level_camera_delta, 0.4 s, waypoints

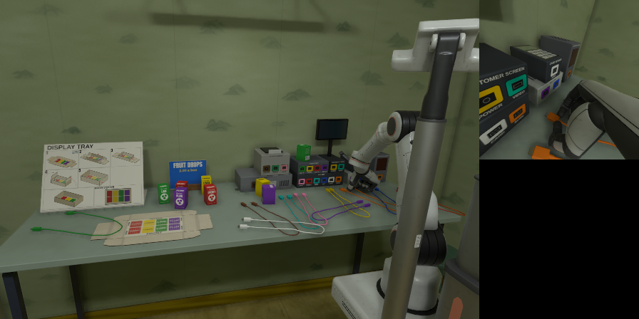R 623 574 1449, -15 91 39, 88 -6 47, 2, tips 26 48 153, 26 80 156, 10 61 94, -14 58 84, -30 58 76. Base. Camera 1391, 0 27 96, 100 -1 0

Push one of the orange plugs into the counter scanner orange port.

R509485502499501501498t501525488i505477485m500501496r499501497l500501497 B500500500
